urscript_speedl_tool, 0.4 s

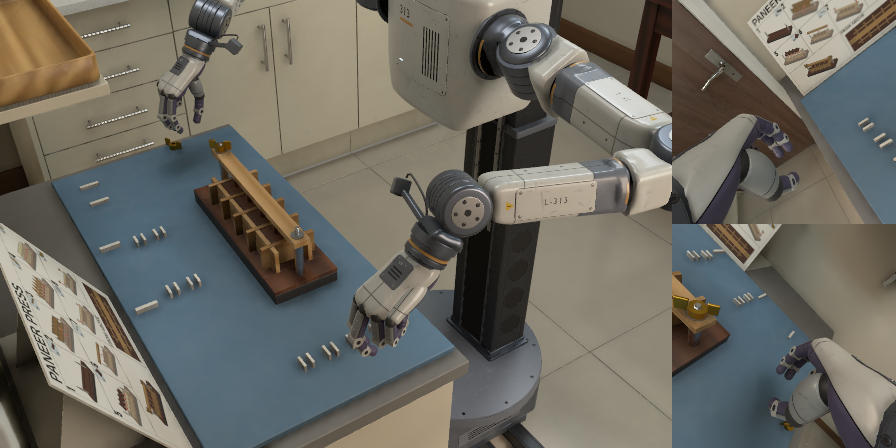R -343 833 1466, 1 100 0, -73 1 -68, 33, tips 15 23 124, 23 71 125, 6 71 125, -10 40 66, -21 39 60. L 37 783 772, 0 100 0, 86 0 51, 28, tips 15 -25 124, 24 -68 125, 6 -69 125, -10 -40 66, -21 -39 60. Base. Camera 1758, -2 60 80, 100 3 0

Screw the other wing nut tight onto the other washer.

speedl(in_tool([-0.189, -0.026, 0.111, 0.00, 0.00, -0.09]), a=5) # right
rq_move(166) # right
set_thumb([0.000, 0.000, 0.000]) # right
set_index([0.000, 0.000, 0.000]) # right
set_middle([0.000, 0.000, 0.000]) # right
set_ring([0.000, 0.000, 0.000]) # right
set_little([0.000, 0.000, 0.000]) # right
speedl(in_tool([0.000, 0.000, 0.000, 0.00, 0.00, 0.00]), a=5) # left
rq_move(180) # left
set_thumb([0.000, 0.000, 0.000]) # left
set_index([0.000, 0.000, 0.000]) # left
set_middle([0.000, 0.000, 0.000]) # left
set_ring([0.000, 0.000, 0.000]) # left
set_little([0.000, 0.000, 0.000]) # left
set_base([0.000, 0.000, 0.000])
